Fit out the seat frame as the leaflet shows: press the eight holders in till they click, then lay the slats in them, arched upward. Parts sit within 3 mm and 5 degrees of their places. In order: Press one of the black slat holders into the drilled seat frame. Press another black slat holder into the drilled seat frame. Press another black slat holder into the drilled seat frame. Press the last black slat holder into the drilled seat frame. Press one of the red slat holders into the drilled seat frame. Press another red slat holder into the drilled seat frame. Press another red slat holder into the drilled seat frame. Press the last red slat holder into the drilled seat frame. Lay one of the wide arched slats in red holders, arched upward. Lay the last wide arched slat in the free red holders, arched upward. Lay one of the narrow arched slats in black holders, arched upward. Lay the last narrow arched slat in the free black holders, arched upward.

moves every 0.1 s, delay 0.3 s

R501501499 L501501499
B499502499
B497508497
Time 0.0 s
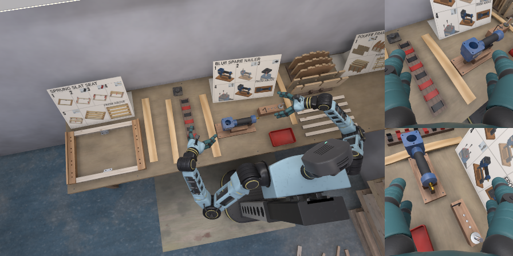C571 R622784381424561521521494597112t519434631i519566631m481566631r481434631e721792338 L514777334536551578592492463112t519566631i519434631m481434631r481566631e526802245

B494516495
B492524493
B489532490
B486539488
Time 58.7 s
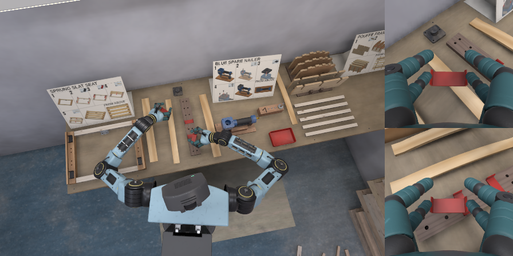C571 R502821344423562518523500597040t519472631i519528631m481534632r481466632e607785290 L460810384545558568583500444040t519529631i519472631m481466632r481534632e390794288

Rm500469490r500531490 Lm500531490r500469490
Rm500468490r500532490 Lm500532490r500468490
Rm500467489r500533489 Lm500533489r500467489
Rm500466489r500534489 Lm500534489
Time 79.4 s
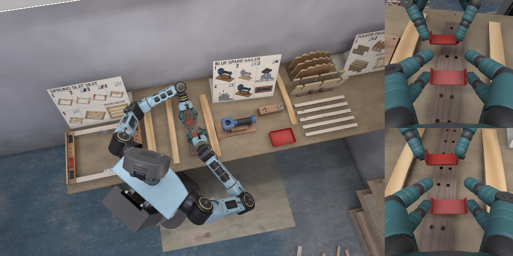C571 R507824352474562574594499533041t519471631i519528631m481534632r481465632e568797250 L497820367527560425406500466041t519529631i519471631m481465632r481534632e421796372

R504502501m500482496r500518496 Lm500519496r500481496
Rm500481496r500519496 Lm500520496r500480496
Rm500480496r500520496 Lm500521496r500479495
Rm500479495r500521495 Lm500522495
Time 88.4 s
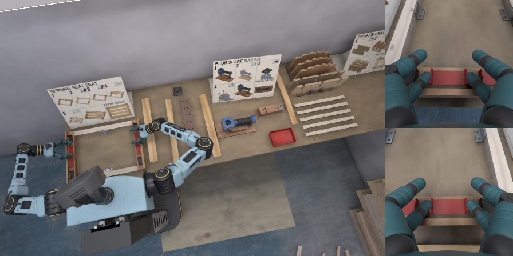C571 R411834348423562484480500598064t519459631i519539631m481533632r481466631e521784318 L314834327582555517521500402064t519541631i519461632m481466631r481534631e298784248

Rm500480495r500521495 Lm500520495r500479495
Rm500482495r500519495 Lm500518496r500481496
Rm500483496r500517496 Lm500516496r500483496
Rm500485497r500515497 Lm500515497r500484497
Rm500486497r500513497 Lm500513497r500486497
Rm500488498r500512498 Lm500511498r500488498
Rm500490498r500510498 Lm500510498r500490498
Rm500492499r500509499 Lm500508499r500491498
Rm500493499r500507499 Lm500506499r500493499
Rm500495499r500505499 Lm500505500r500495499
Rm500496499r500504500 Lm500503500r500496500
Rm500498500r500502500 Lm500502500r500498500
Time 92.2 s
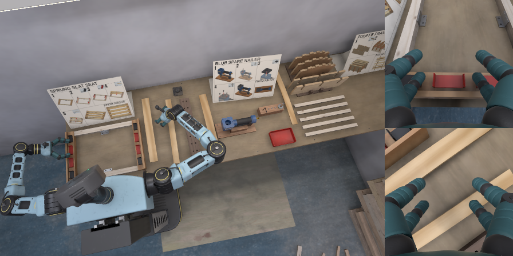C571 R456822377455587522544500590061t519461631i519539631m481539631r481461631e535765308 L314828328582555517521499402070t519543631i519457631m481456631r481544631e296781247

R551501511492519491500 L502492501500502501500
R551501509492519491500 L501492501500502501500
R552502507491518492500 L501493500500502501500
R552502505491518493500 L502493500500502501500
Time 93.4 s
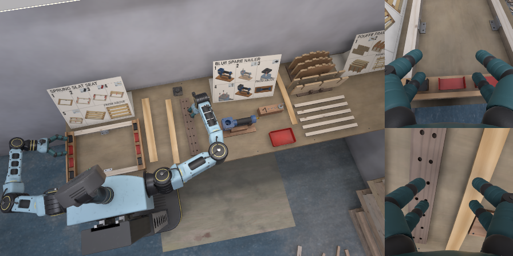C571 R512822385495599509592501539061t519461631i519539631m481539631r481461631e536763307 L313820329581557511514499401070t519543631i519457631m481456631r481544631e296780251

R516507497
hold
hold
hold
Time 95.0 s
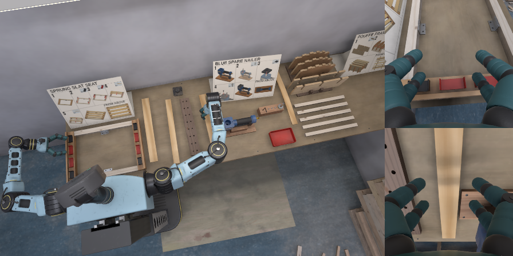C571 R528825382500600499598500522061t519461631i519539631m481539631r481461631e536763308 L313819329581558510513499401070t519543631i519457631m481456631r481544631e296780251

R502542499
R501535499
R501522500
hold
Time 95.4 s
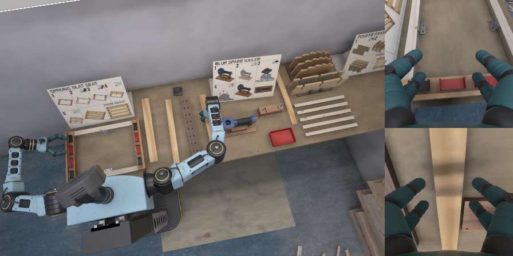C571 R528837381500600499598500520061t519461631i519539631m481539631r481461631e535765309 L313819329581558510513499401070t519543631i519457631m481456631r481544631e296781251

hold
hold
R502501501499500501500t500506500i500494500m500494500r500506500
Rt500512500i500488500m500488500r500512500
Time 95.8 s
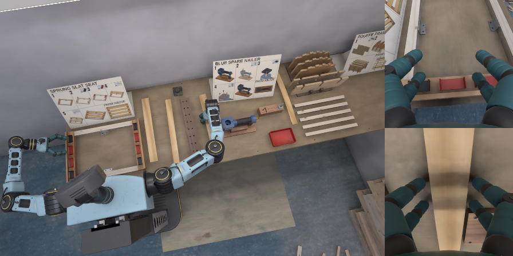C571 R528844381500600499598500521061t519461631i519539631m481539631r481461631e534768310 L313819329581558510513499401070t519543631i519457631m481456631r481544631e296781251

R502502502t500512500i500488500m500488500r500512500
Rt500503500i500496500m500496500r500504500
Rt500509498i500485497m500485497r500514497
Rt500517495i500472492m500472492r500526492
Rt500521493i500467488m500467488r500532488
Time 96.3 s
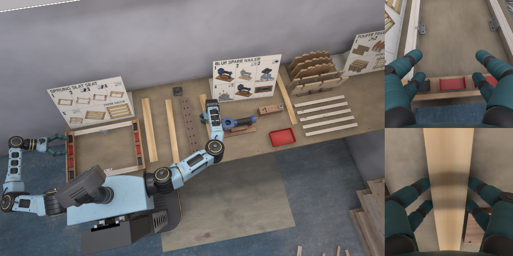C571 R528844381500600498598500521046t519469631i519532631m481532631r481469631e533768310 L313819329581558510513499401070t519543631i519457631m481456631r481544631e296781251

hold
hold
R502491501r500530489 L505493500500501500500
R500480501 L507486501500502500500
R488471501500497500500 L511477502500504500500
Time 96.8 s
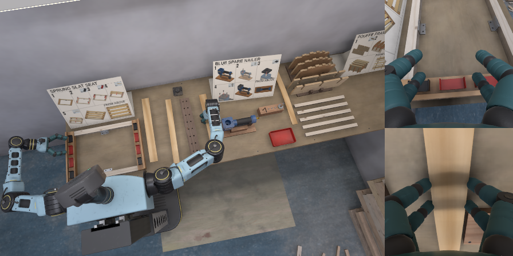C571 R528844381500600498598500521043t519471630i519530631m481530631r481471631e533768310 L313819329581558510513499401070t519543631i519457631m481456631r481544631e296781251

R473468501500493500500 L514471501500504501500
R458472500500489500500 L516466501500505501500
R446478497499486501500 L516463500500505500500
R440484494499485501500 L517462499500505500500
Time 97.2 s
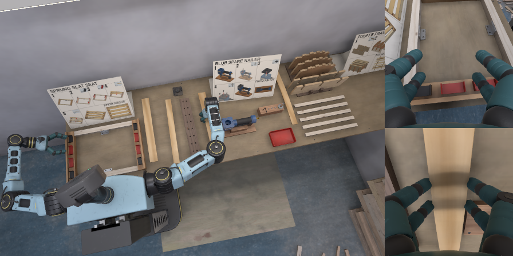C571 R526836381500600499597500522043t519471630i519530631m481530631r481470631e534766309 L316814330581557508510499400070t519543631i519457631m481456631r481544631e296780253

R437488491499484501500 L518462497500505500500e498491506
R437490488499484501500 L518462495500505500500
R438490484499484501500 L518462494500505499500
R438491481499484501500 L517463493500505499500
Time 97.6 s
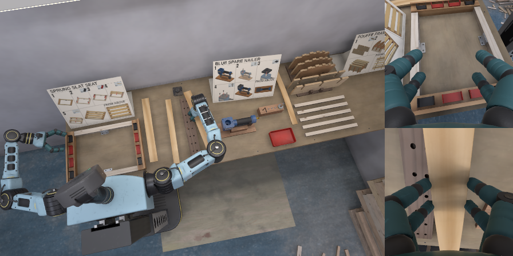C571 R506828380501600499592500538043t519471630i519530631m481530631r481471631e535765309 L321800330581558503504499400070t519543631i519457631m481456631r481544631e295778255

R439492479500484501500e483502523 L517463492500505499500
R441493477500484501500 L516466492500505500500
R445494475499485501500 L515470492500504500500
R454495476499487501500 L513476493500503499500
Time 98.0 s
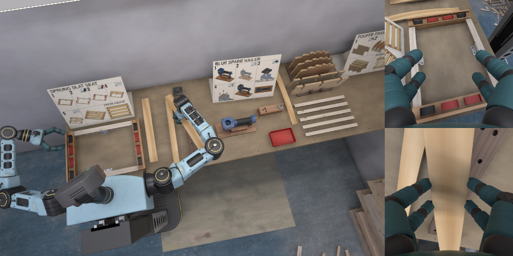C571 R484824375501600498583500556043t519471630i519530631m481530631r481471631e532765313 L326787328581558498498499400070t519543631i519457631m481456631r481544631e294775257

R465496480499490501500 L510483494500502499500
R480498487 L507490496
R492500494499497500500
hold
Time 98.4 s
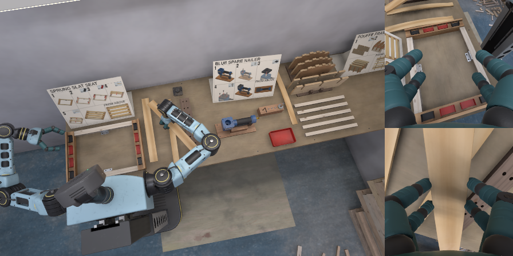C571 R465822367501600499572500569043t519471630i519530631m481530631r481471631e528766318 L331776325581558494493499400070t519543631i519457631m481456631r481544631e294774259

hold
hold
R501501499500500501500
hold
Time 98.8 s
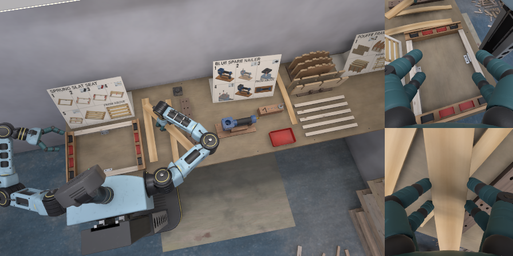C571 R461821364502600498569500572043t519471630i519530631m481530631r481471631e527766319 L332775325581558494492500400070t519543631i519457631m481456631r481544631e294773260

L502500501
hold
hold
L502500501
hold
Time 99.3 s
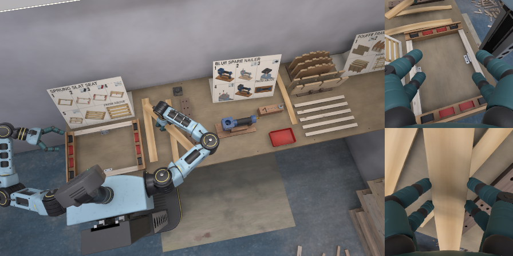C571 R461821364501600499569500572043t519471630i519530631m481530631r481471631e527766319 L332775325582558494492500400070t519543631i519457631m481456631r481544631e294773260

hold
B500501500
B498509501
B494522501
B491534502
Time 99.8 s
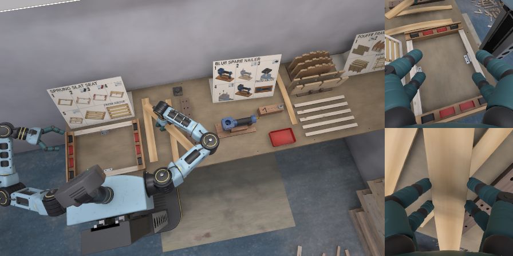C571 R461821364501600498569500572043t519471630i519530631m481530631r481471631e527766319 L332774325582558493492499400070t519543631i519457631m481456631r481544631e294773260

B490540503
B491539503
B493531502
B496517501
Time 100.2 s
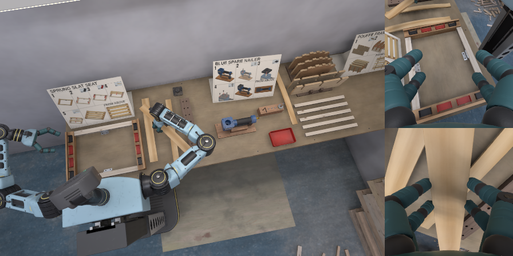C571 R454822361500600498569501572043t519471630i519530631m481530631r481471631e519766316 L324774321581558494493499400070t519543631i519457631m481456631r481544631e286773255

hold
hold
hold
hold
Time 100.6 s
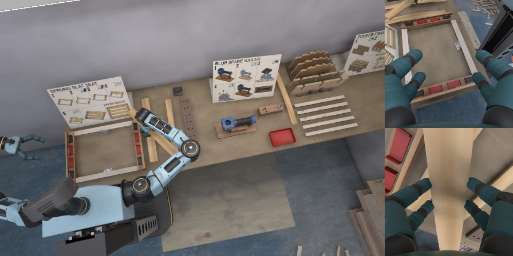C571 R438821355502600499569500573043t519471630i519530631m481530631r481471631e506766310 L309775314582557494493500400070t519543631i519457631m481456631r481544631e274774250

hold
hold
hold
hold
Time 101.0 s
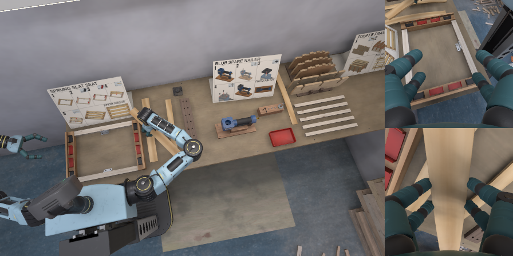C571 R441822355501600498569501573043t519471630i519530631m481530631r481471631e506766311 L311774315581558494493499400070t519543631i519457631m481456631r481544631e274773249

hold
Rt500519495
hold
R502500499 L502499499
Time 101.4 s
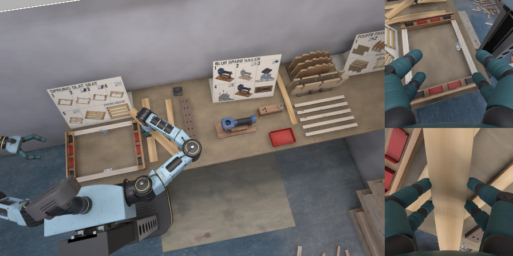C571 R440821355501600498569501573043t519471630i519530631m481530631r481471631e506766311 L311774315582558494493499400070t519543631i519457631m481456631r481544631e274773249

R495500496500498500500
R484501491500494500500
R469502484500489500500
R456502479500485500500 L501501500
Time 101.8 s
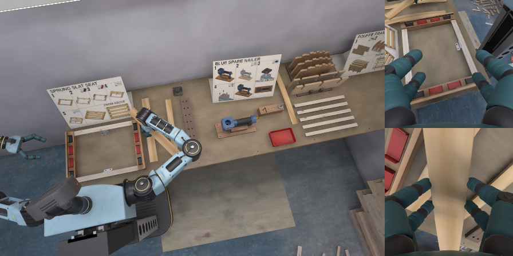C571 R440821355501600498569500573043t519471630i519530631m481530631r481471631e506766311 L311774314582557494493500400070t519543631i519457631m481456631r481544631e274773249

R448502475500482500500
R446502473500481500500
R446503473500480501500e444509534
R446503472499480501500e440508532
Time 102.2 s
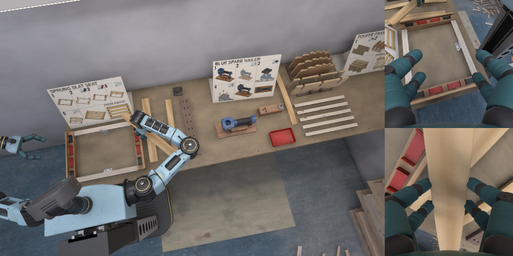C571 R430821351501600499560500580043t519471630i519530631m481530631r481471631e502768315 L311774314582558494493499400070t519543631i519457631m481456631r481544631e274773249

R446503472499480501500e435506530
R445502472500481501500e431506526
R445503473500481501500e427504522
R445503472500481501500
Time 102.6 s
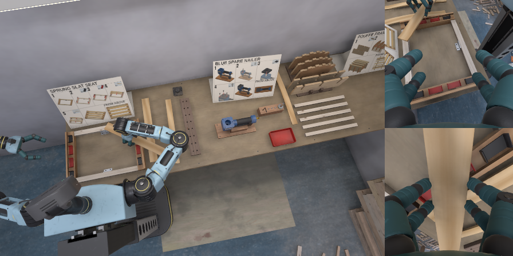C571 R410822341502600499539500592043t519471630i519530631m481530631r481471631e489772324 L311774314582558494493499400070t519543631i519457631m481456631r481544631e274773249

R446504472500480500500
R446504472500480501500
R447506473500480501500
R449507473500481501500
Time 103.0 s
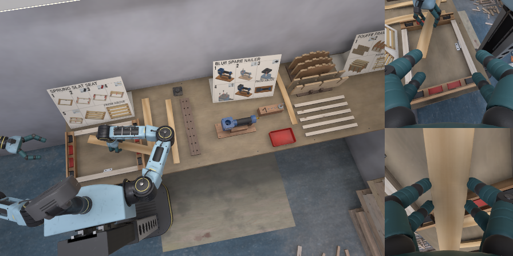C571 R390823332502600499516500599043t519471630i519530631m481530631r481471631e471773330 L311774314582558494493499400070t519543631i519457631m481456631r481544631e274773249

R456509476500484501500
R466511481500487501500
R480510489500492501500
R492506495
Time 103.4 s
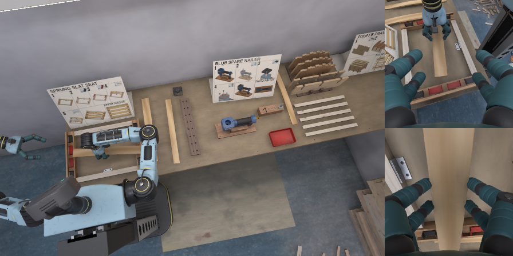C571 R370825322503600500491500600043t519471630i519530631m481530631r481471631e450775331 L311774314582558494493499400070t519543631i519457631m481456631r481544631e274773249

hold
hold
R502501500
hold
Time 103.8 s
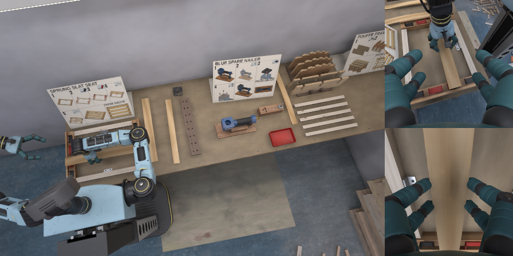C571 R360828317503600500479501598043t519471630i519530631m481530631r481471631e440776329 L311774314582558494493500400070t519543631i519457631m481456631r481544631e274773249

R503503500
R505505500
R506509500501499499500
R505511500501499498500
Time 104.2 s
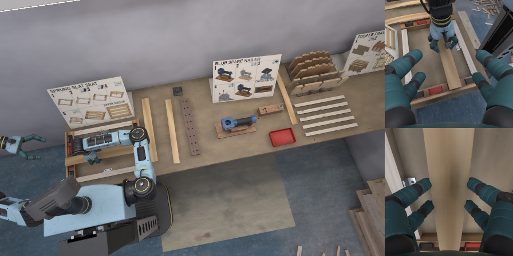C571 R360828317502600500479500598043t519471630i519530631m481530631r481471631e440776329 L311774314582558494493500400070t519543631i519457631m481456631r481544631e274773249

R503512500501500498500
R502511500500500498500e474498493
R501509499
R501506499
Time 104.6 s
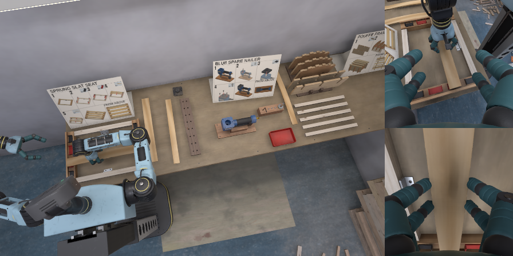C571 R361831317504600501479500598043t519471630i519530631m481530631r481471631e440777329 L311774314582558494493500400070t519543631i519457631m481456631r481544631e274773249

R500504499
R499502499500500501500
R499502499
R501503499500500502500
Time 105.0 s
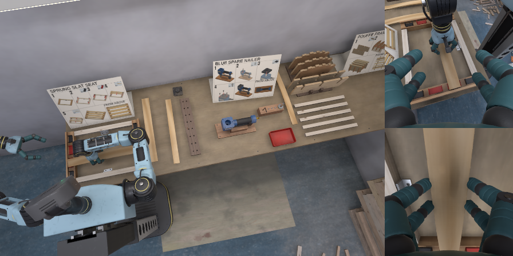C571 R360834317505600501479501598043t519471630i519530631m481530631r481470631e439777329 L311774314582558494493500400070t519543631i519457631m481456631r481544631e274773249

R503504500500500503500
R503505500500500503500
R504504500
R504503500
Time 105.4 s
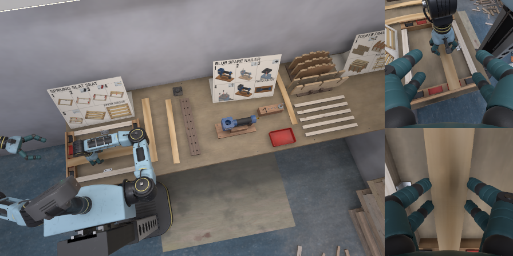C571 R360835317504600501479500598043t519471630i519530631m481530631r481470631e439778329 L311774314582558494493500400070t519543631i519457631m481456631r481544631e274773249

hold
hold
Rt500518496i500469488m500469488r500529490
R503502500t500508499i500484496m500484496r500514497
